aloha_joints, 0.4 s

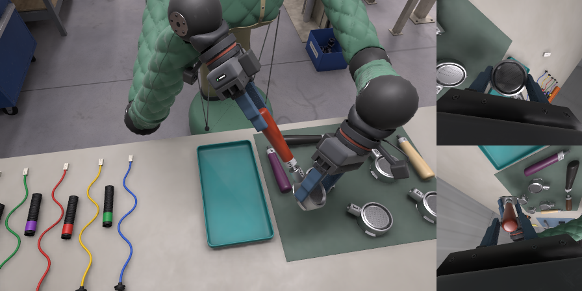R joints 50 26 -10 115 -129 105 153, 813 -246 1104, 62 38 -69, -75 53 -40, 42. L joints 65 2 -41 76 -123 92 65, 933 -174 986, 21 -51 -84, 16 -83 54, 69. Torso joints 563. Camera 1113 -421 1506, -55 16 -82, 31 95 -2
[1.141, 0.036, -0.709, 1.327, -2.152, 1.603, 1.131, 0.63, 0.867, 0.453, -0.175, 2.010, -2.255, 1.837, 2.669, 0.38, 0.563]

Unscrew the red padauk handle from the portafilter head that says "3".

[1.141, 0.036, -0.707, 1.328, -2.150, 1.604, 1.132, 0.54, 0.866, 0.445, -0.172, 2.013, -2.270, 1.843, 2.717, 0.38, 0.563]
